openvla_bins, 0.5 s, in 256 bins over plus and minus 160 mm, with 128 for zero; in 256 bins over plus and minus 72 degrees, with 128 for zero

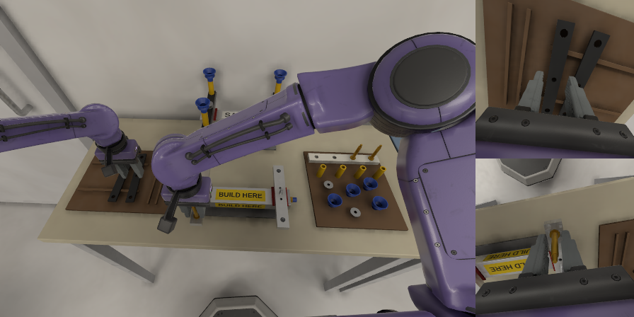R -105 128 548, 0 61 79, -100 -3 3, 24. L -319 42 675, 0 61 79, -100 3 -3, 37. Base. Camera 1463, 0 -61 -79

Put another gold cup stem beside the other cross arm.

128 107 100 128 128 128 65 128 128 128 128 128 128 99 128 128 128
